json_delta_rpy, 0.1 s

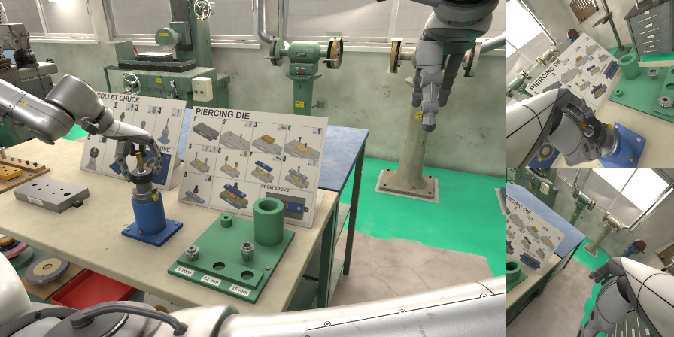R 545 -440 1250, 0 0 -100, 100 0 0, 104, tips 9 -10 133, 25 112 135, 7 113 135, -11 113 131. L 564 156 1026, 0 1 -100, -87 49 1, 42, tips 14 -21 134, 26 -79 135, 7 -79 136, -11 -46 60. Base. Camera -2 -413 1400, 81 38 -44, 41 -91 -3

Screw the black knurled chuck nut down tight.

{"right": {"position": {"x": -0.1, "y": -0.7, "z": -0.2}}, "left": {"position": {"x": -0.1, "y": -0.4, "z": 0.1}, "rotation": {"roll": -0.2, "pitch": -0.3, "yaw": -6.9}, "grip": 0.26, "thumb": {"thumb_x": 0.0, "thumb_y": 0.9, "thumb_z": 0.0}}}
